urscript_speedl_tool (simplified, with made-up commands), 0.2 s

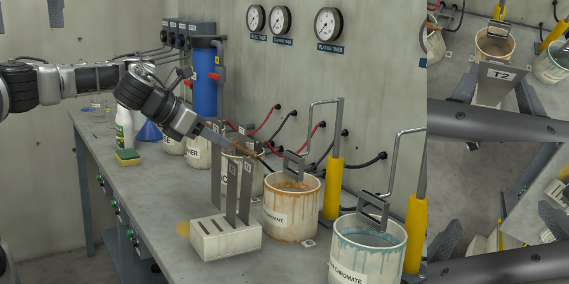R -262 34 638, 0 100 0, 34 0 94, 110. L 10 284 871, 77 56 32, 38 0 -92, 49. Camera 547, 0 32 95, 100 0 0

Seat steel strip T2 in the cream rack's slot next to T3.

right: speedl(in_tool([0.000, 0.000, 0.000, 0.00, 0.00, 0.00]), a=5)
right: rq_move(0)
left: speedl(in_tool([-0.092, 0.001, 0.064, 0.00, 0.00, 0.00]), a=5)
left: rq_move(164)
